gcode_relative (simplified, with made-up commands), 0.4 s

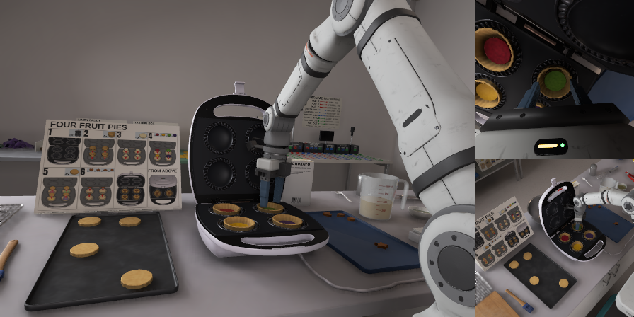R 630 -51 92, 0 1 -100, 51 -86 -1, 60. Base. Camera -102 352 327, 92 -37 -15, -36 -93 7

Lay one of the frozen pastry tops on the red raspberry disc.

G91 G1 X6.5 Y67.5 Z19.7 A-0.4 B-0.4 C-3.1 S66.8
